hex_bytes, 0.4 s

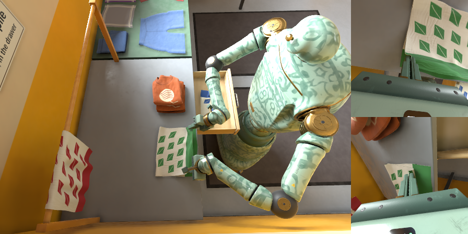R 77 1045 409, -65 76 -1, 76 65 1, 2. L 67 1041 172, -33 94 2, -1 -3 100, 2. Base. Camera 1896, -1 91 41, 100 1 0

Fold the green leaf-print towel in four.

7FE94383679C800800FFF6EF7F38AC7FF75D7F8F7F800800800
